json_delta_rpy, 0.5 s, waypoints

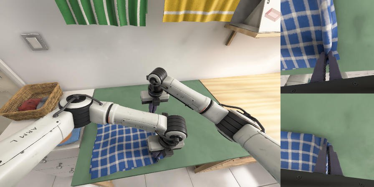R 497 -67 842, 3 1 -100, 14 -99 0, 5. L 293 -78 795, -2 11 -99, 14 -98 -11, 8. Base. Head 0 45. Camera 151 0 1344, 71 0 -71, 0 -100 0

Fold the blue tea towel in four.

{"right": {"position": {"x": 0.2, "y": 0.1, "z": -0.1}, "rotation": {"roll": -0.1, "pitch": 0.0, "yaw": 0.0}, "grip": 0.02}, "left": {"position": {"x": -2.3, "y": 13.2, "z": 33.0}, "rotation": {"roll": -3.7, "pitch": -0.6, "yaw": -0.4}, "grip": 0.06}, "base": {"forward": -0.2, "left": 0.0, "turn_left": 0.0}}
